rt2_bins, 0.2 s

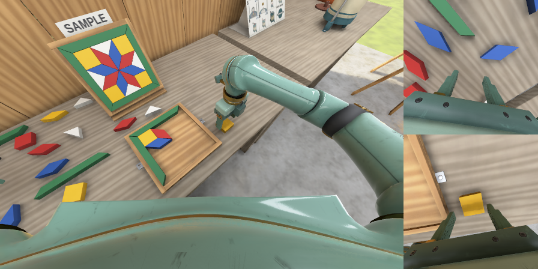R 439 -105 51, 0 1 -100, 65 -76 -1, 72. L 192 611 71, 0 -1 -100, -96 29 0, 56. Base. Camera 139 -1 484, 48 -1 -88, -2 -100 0

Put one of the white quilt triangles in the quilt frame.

0 128 128 128 128 128 128 87 110 160 123 126 128 109 125 128 128 128
